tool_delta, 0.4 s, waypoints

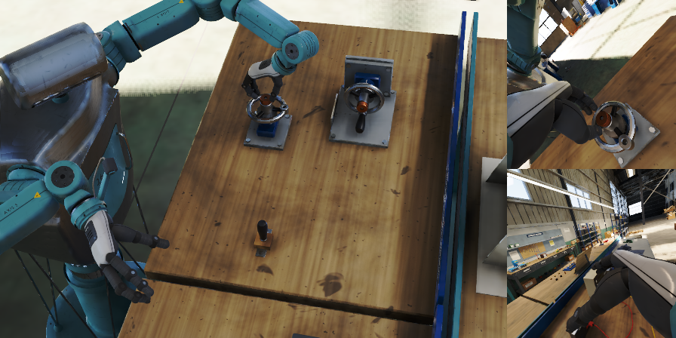R -242 1067 724, 84 49 -21, -14 -18 -97, 96, tips 15 -12 123, 21 106 124, 4 106 125. L -61 1358 1451, 0 100 0, 94 0 -33, 31, tips 10 -27 124, 23 -72 126, 7 -73 125. Base. Camera 1507, -5 75 66, 100 7 0

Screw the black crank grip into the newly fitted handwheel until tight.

R499501499 L408528499500500429519t505513501i501494500m499494500
